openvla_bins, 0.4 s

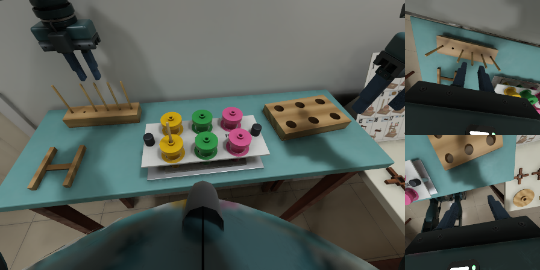R 334 -58 337, 0 65 76, 99 -9 8, 68. L -297 -158 469, 0 65 76, 99 -8 6, 26. Base. Head 0 50. Camera 418, 0 -64 -77

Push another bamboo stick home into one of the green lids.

128 128 128 128 128 128 157 129 135 135 130 128 128 61 128 128 128 128 128
